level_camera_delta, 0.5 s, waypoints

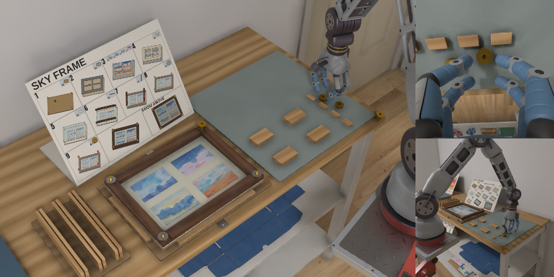R 374 1080 1263, 0 100 0, -60 1 80, 31, tips 18 -24 146, 18 23 147, -18 23 146, -18 -23 146. Base. Camera 1919, 0 72 70, 100 0 0

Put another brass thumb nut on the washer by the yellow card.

R500516500500500500499t500499500i500500500m500500500r500500500 B500500500
